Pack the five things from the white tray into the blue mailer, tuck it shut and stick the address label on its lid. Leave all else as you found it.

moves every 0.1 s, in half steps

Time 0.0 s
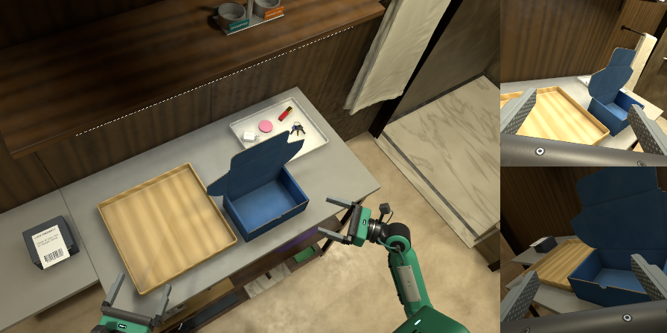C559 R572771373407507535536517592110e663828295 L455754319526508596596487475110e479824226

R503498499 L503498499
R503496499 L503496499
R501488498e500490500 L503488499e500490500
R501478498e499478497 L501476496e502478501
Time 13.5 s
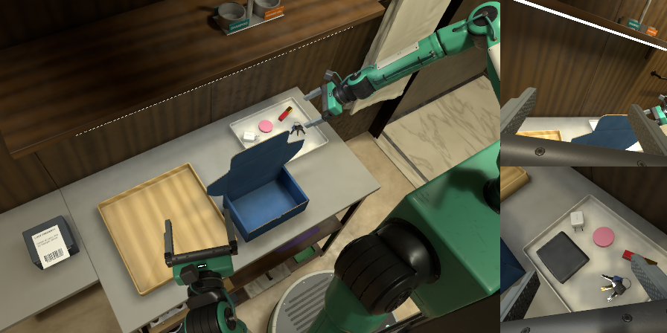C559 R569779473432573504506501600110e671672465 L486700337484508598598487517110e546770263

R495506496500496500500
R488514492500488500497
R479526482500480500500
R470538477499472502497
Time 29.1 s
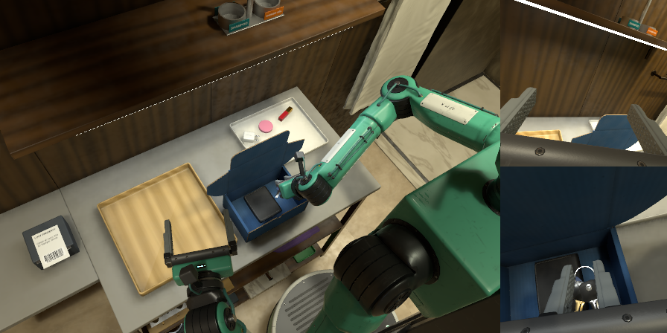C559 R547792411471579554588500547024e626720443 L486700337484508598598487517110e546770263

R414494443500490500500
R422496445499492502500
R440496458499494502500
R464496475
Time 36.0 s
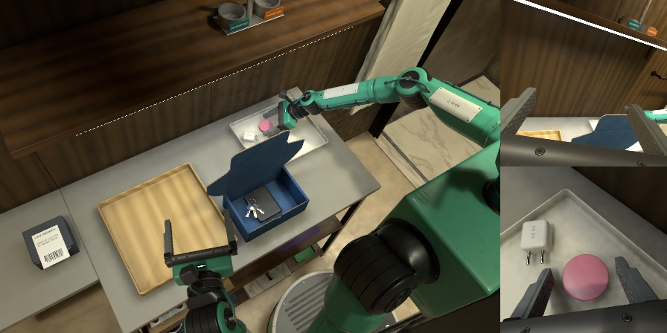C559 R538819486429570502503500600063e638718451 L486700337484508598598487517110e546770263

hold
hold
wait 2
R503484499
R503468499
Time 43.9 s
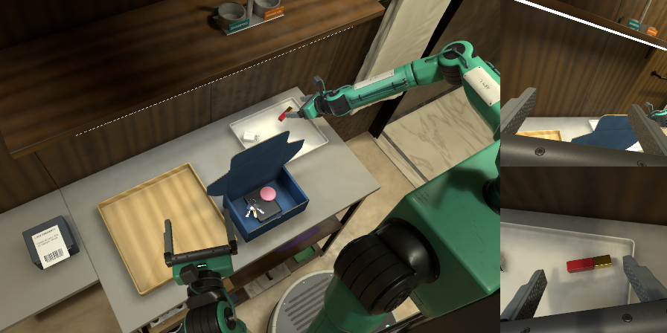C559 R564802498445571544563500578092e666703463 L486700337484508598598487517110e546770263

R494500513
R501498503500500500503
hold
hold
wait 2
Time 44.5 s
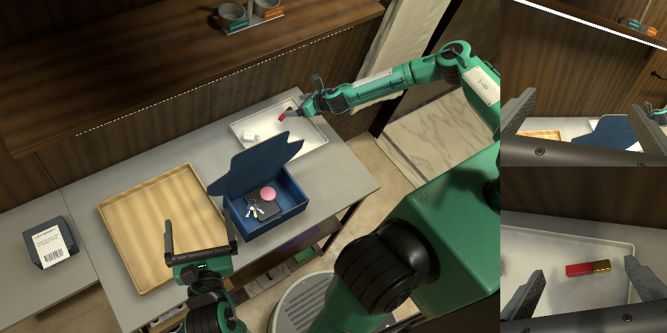C559 R564802499444571544562500578095e664703463 L486700337484508598598487517110e546770263

R499510504
R493524508
R485542512
R480550514
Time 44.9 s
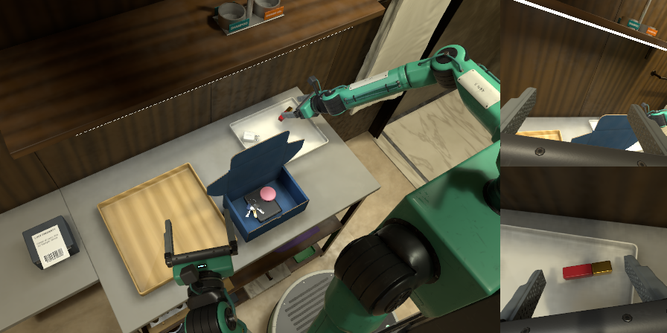C559 R562808501444571544562500578095e660707461 L486700337484508598598487517110e546770263

R485548514502502501500
R490538511
R494530504
R499522504500500500500
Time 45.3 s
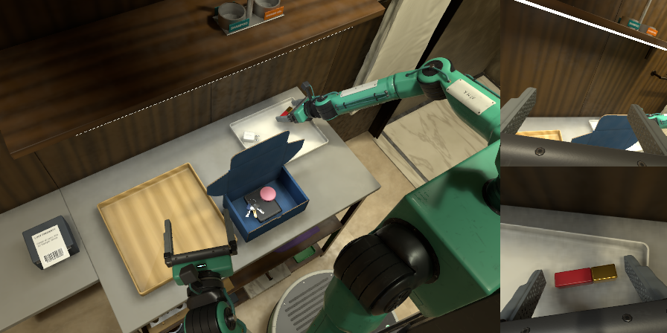C559 R559817503445570545563500578095e655715457 L486700337484508598598487517110e546770263

R500512500
hold
R503498499
R503498499500500500474
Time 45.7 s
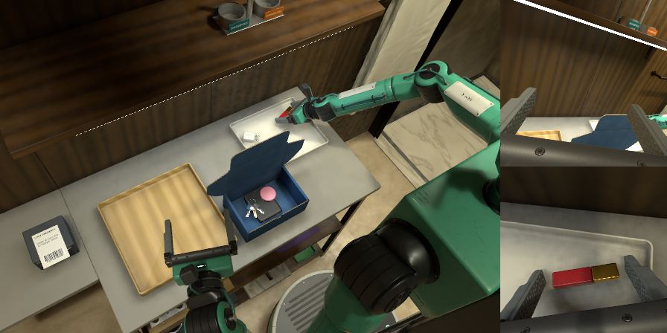C559 R558819504445571544563500578095e654717457 L486700337484508598598487517110e546770263

hold
hold
hold
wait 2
R503482499
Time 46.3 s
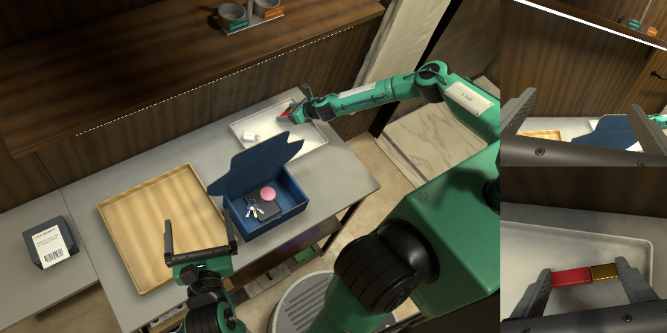C559 R558819504445571544562500578075e654717457 L486700337484508598598487517110e546770263

R503464497
R510440489
R517428470500502500500
R531444441500506500500
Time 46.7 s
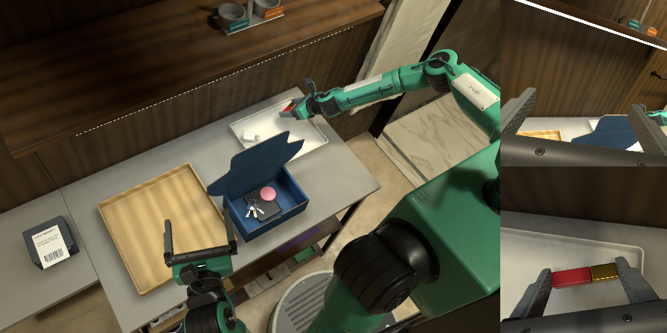C559 R560808501445571545563499578075e659707461 L486700337484508598598487517110e546770263

R544470416499508502500
R548482402499508502500
R547486402500506500500
R543486401500506500500e534506499
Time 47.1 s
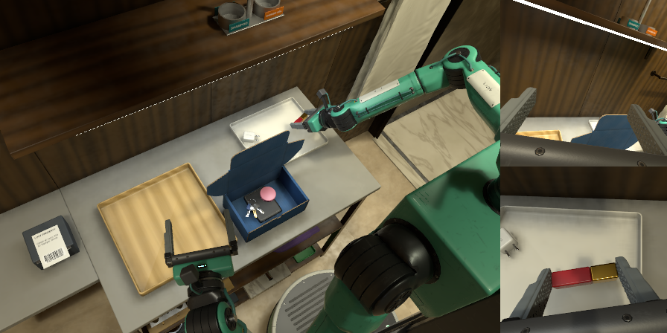C559 R570802481448570548567500574075e672707462 L486700337484508598598487517110e546770263

R538484401500508500500e526508498
R535480398500508500500e518510498
R531476397500508500500
R523472398500508500500
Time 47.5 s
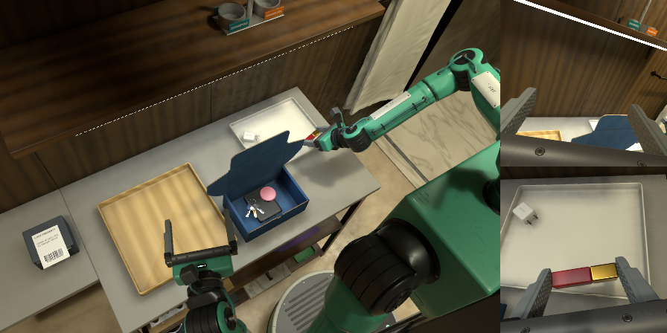C559 R578798460451570551572500570075e676709462 L486700337484508598598487517110e546770263

R513472396500508500500
R493474398500508500500
R473478402500510500500
R450486411500510500500
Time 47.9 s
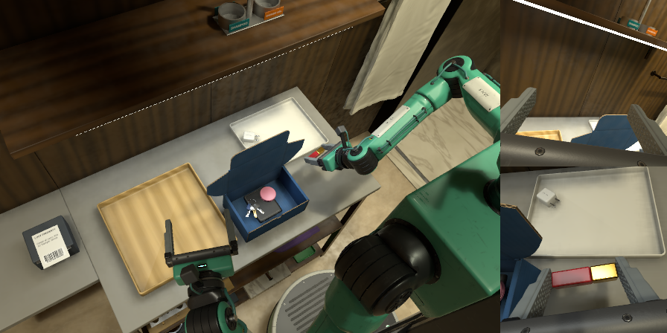C559 R576793438454570554576500565075e668715460 L486700337484508598598487517110e546770263

R432490421500508500500e400534472
R421494428500508500500e393532465
R415496433499508502500e396532458
R416498437499508502500
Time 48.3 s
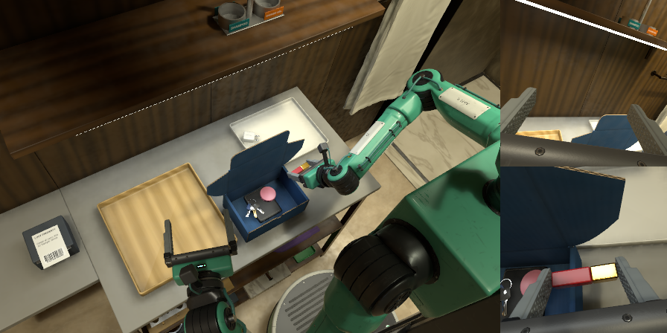C559 R560792422458571557580500560075e646723452 L486701337484508598598487517110e546770263

R416494437500508500500
R417496435500506500500
R416496437499506502500
R417496440499508502500
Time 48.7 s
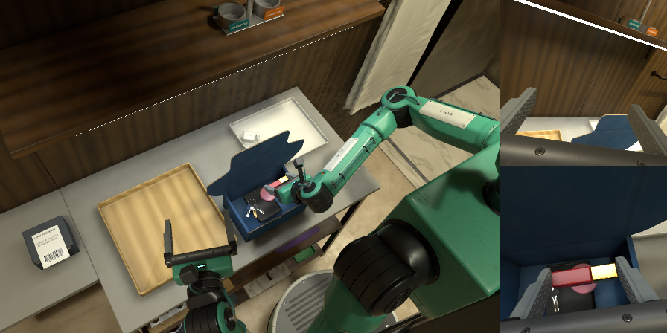C559 R541791408461571559583500555075e626728439 L486700337484508598598487517110e546770263

R426496445500506500500
R447496458500504500500
R467498474
R487498489499502502500
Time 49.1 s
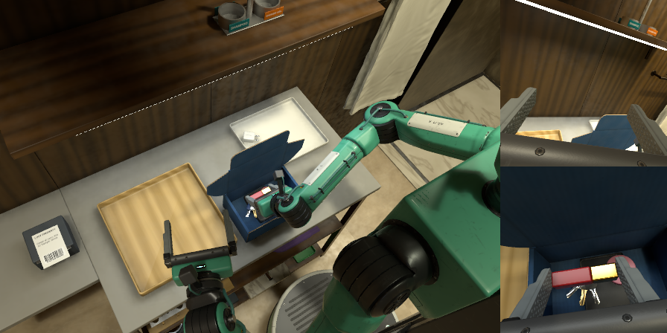C559 R528791399464571561586500552075e614731428 L486700337484508598598487517110e546770263

hold
hold
R503498499
R503500499
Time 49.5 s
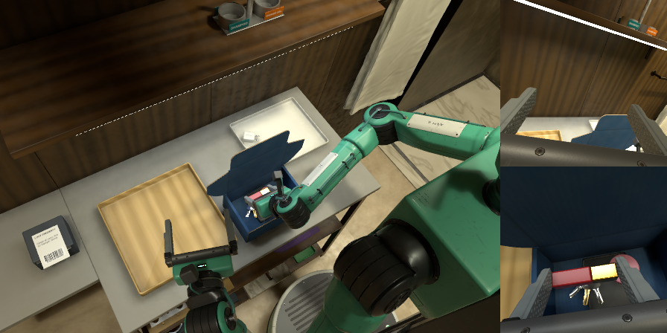C559 R528791398464571561586500551075e614731427 L486700337484508598598487517110e546770263

R499508502
R497520508
R493540514502498501500
R491556520
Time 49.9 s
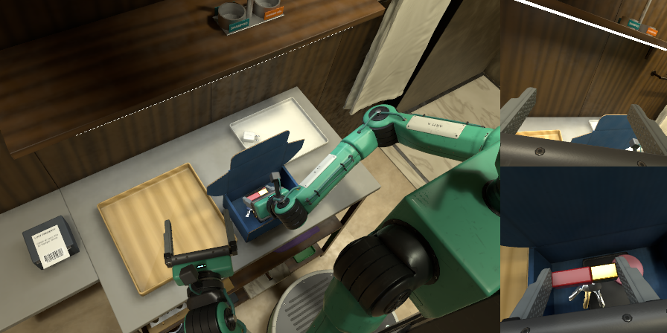C559 R526796400463570561586500552075e614732426 L486700337484508598598487517110e546770263

R488558521500498500500
R490552518
R496540511500498500500
R497526508
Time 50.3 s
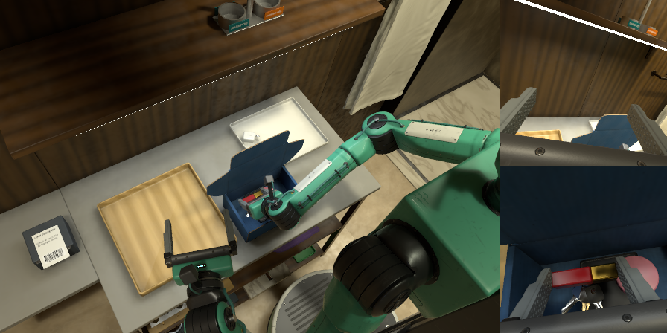C559 R524808404463570561585500553075e614736422 L486700337484508598598487517110e546770263

R499520504
R501518503500500500510
R502510501
hold
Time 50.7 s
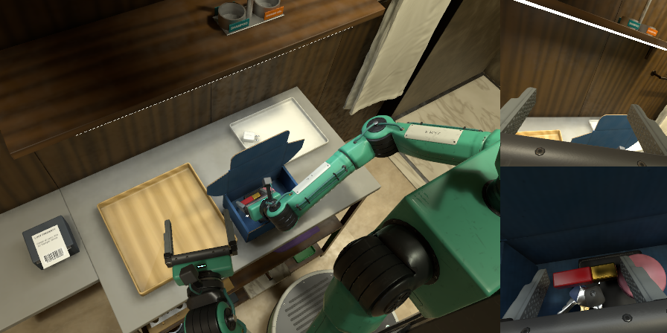C559 R523812405463570561585499553085e614738421 L486700337484508598598487517110e546770263

hold
hold
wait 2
R506484496e495488507
R510466491
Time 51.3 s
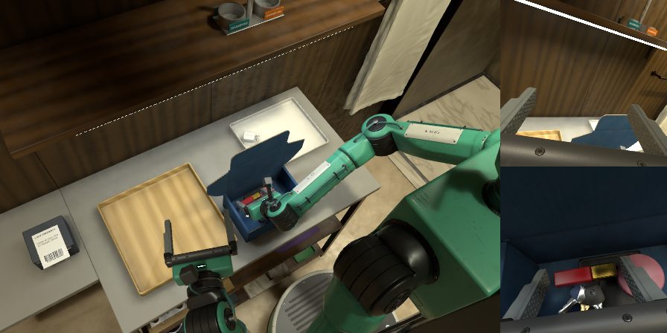C559 R523810404463570561585500553085e614737421 L486700337484508598598487517110e546770263

R515440482
R521422476
R532412481499496502500
R546420495499492502500
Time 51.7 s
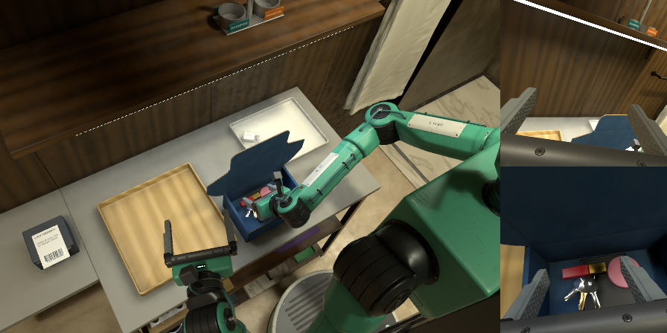C559 R529793400461570559584500555085e615731428 L486700337484508598598487517110e546770263

R564454524498488499500
R577486552500484500500
R585504565500482500500
R585508565500480500500
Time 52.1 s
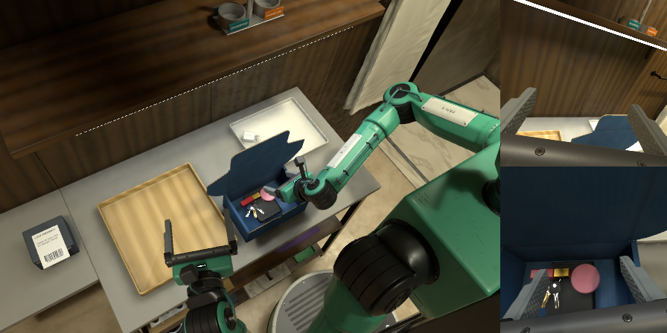C559 R545790411454571554576501565085e631726443 L486700338484508598598487517110e546770263

R582508564500480500500
R582508562500482500500e595460556
R582508562500482500500
R582508564500480500500
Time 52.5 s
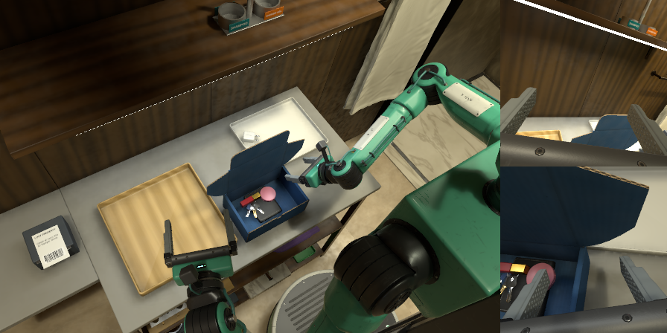C559 R560792423447571548568501574085e652718456 L486700337484508598598487517110e546770263

R580510570500480500500
R571510575500480500500
R550514581501478498500
R529516593501476498500
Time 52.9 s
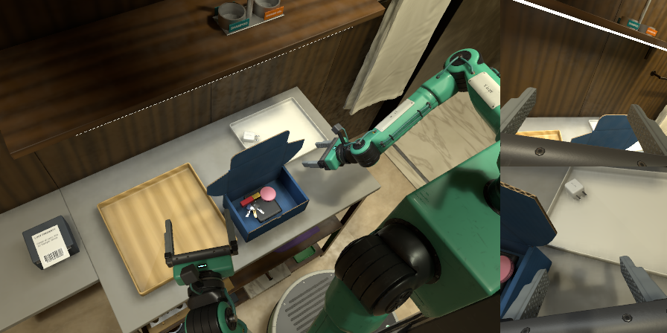C559 R575795442440571537553500585085e674709462 L486700337484508598598487517110e546770263

R503518596500478500500
R480518595500480500500
R459516587500478500500
R442516577500478500490
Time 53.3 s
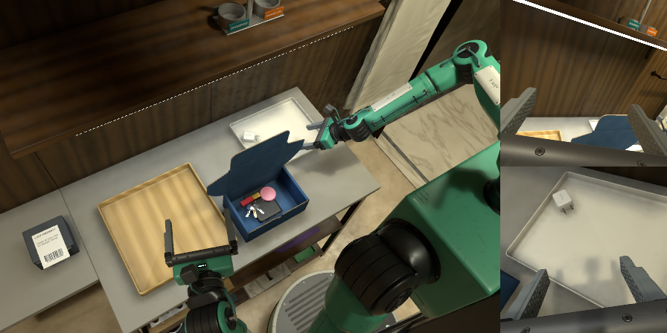C559 R569800463435571527539500592085e676702464 L486700337484508598598487517110e546770263

R423512562500478500500
R408508545500478500481
R402504526500480500500
R399502510500480500491
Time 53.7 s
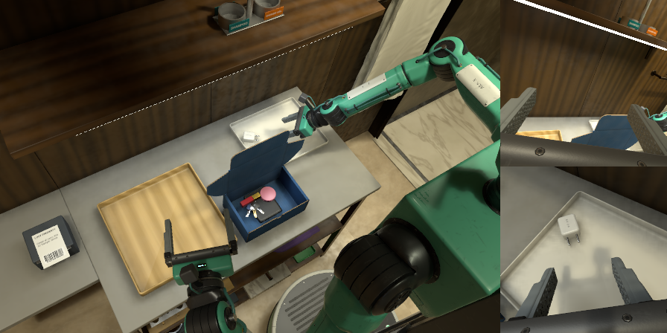C559 R549802471431571516523501597058e657699462 L486700338484508598598487517110e546770263

R399500503502482501500
R408500502502484501497
R432500502500488500500
R460498501500492500500
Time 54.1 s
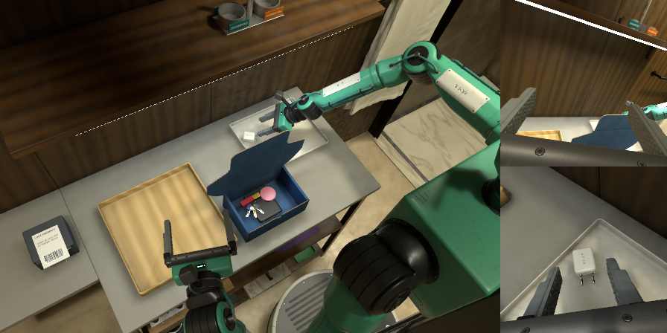C559 R530803472430571508512500599054e637699456 L486701337484508598598487517110e546770263

R484498499
hold
hold
R504498499
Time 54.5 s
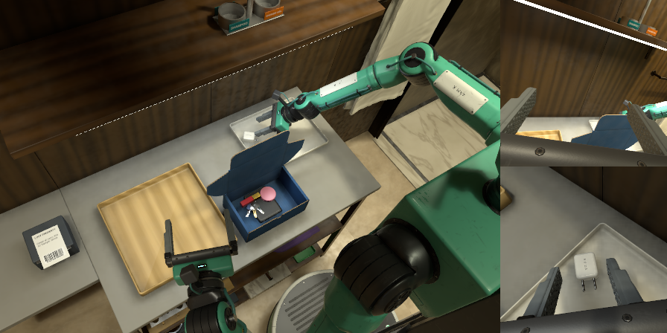C559 R529803472430571508511500599054e634699455 L486700337484508598598487517110e546770263

R502500501
R496508501
R490522499
R482538498500498500500
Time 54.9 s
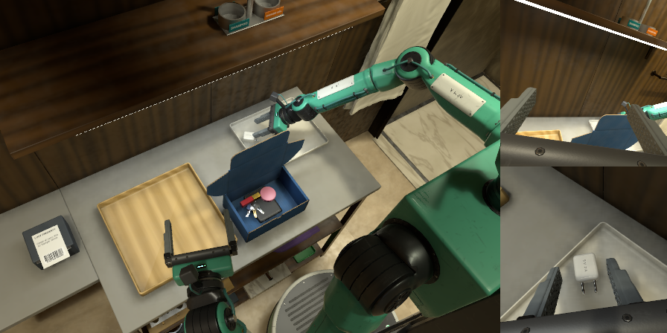C559 R528805472430571508511500599054e632702454 L486700337484508598598487517110e546770263

R477548500
R481548500
R487538500
R491526501
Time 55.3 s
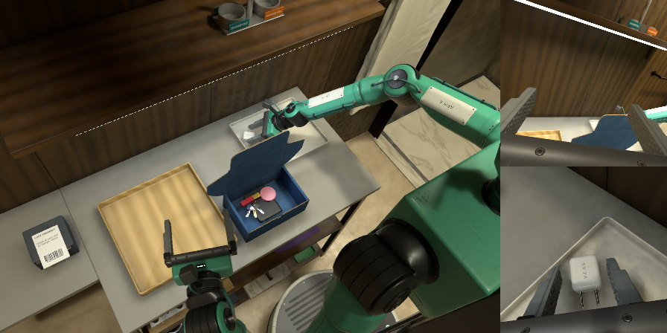C559 R523816472430571507510500599054e627712447 L486700337484508598598487517110e546770263

R496520499
R500512500
hold
hold
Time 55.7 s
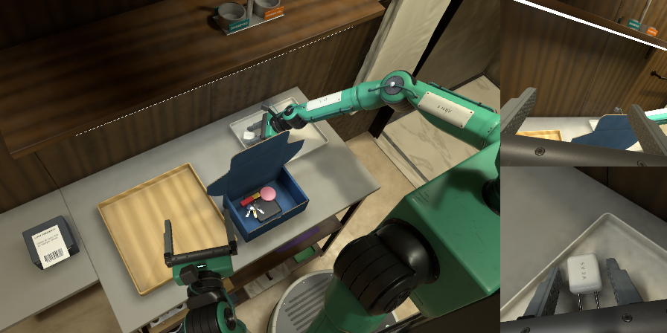C559 R522819472430571507510500599054e625716445 L486700337484508598598487517110e546770263

R503496499500500500475
hold
hold
hold
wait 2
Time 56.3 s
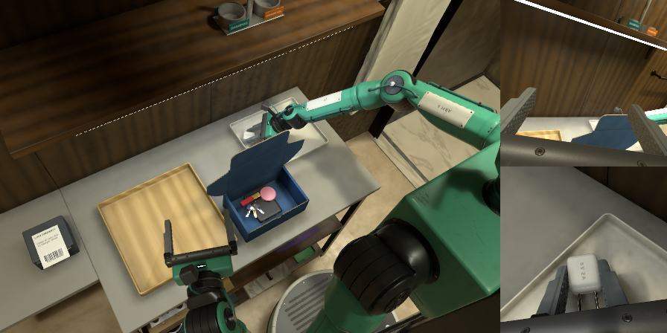C559 R522818472430571507510500599035e625716445 L486700337484508598598487517110e546770263

R503484499
R504466499
R515442501
R530428500499504502500
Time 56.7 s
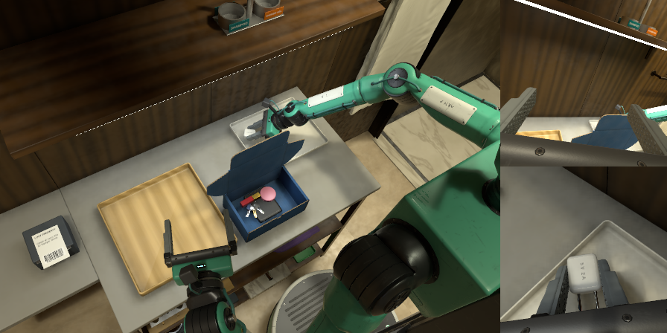C559 R523812472430571508511500599035e627709449 L486700337484508598598487517110e546770263

R560444497499512502500
R590470495500516500500
R603484495500518500500
R605490496500520500500
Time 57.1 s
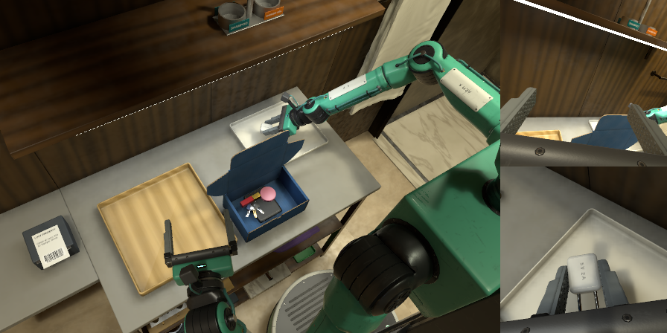C559 R537804472431571514520500598035e645700459 L486700337484508598598487517110e546770263

R604492494499520502500
R602490487499520502500
R598486473500520500500e598510511
R588482454500522500500e585512504
